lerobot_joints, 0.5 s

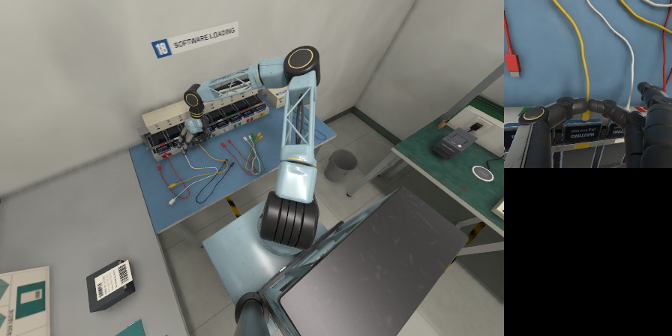R joints 49 72 72 105 -64 60 -48, 705 33 853, -3 24 -97, -4 97 24, 0, tips 0 -11 159, 30 94 176, 0 8 161, -30 95 176. Torso joints 495. Base. Camera -4 163 1632, 44 -31 -85, -57 -82 0
{"j1.pos": 49.3, "j2.pos": 71.7, "j3.pos": 71.9, "j4.pos": 104.5, "j5.pos": -63.6, "j6.pos": 59.9, "j7.pos": -48.4, "grip.pos": 0, "thumb_x.pos": 0.0, "thumb_y.pos": -11.4, "thumb_z.pos": 159.0, "index_x.pos": 30.3, "index_y.pos": 94.4, "index_z.pos": 176.1, "middle_x.pos": 0.0, "middle_y.pos": 7.7, "middle_z.pos": 161.5, "ring_x.pos": -30.3, "ring_y.pos": 95.4, "ring_z.pos": 176.4, "t1.pos": 494.7, "forward.pos": 0.0, "left.pos": 0.0, "turn_left.pos": 0.0}

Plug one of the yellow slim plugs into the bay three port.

{"j1.pos": 49.0, "j2.pos": 72.4, "j3.pos": 72.5, "j4.pos": 103.2, "j5.pos": -63.9, "j6.pos": 60.8, "j7.pos": -49.5, "grip.pos": 0, "thumb_x.pos": 0.0, "thumb_y.pos": 2.7, "thumb_z.pos": 150.1, "index_x.pos": 30.3, "index_y.pos": 94.6, "index_z.pos": 175.9, "middle_x.pos": 0.0, "middle_y.pos": -14.3, "middle_z.pos": 146.5, "ring_x.pos": -30.3, "ring_y.pos": 95.0, "ring_z.pos": 175.4, "t1.pos": 494.1, "forward.pos": 0.3, "left.pos": 0.0, "turn_left.pos": 0.0}
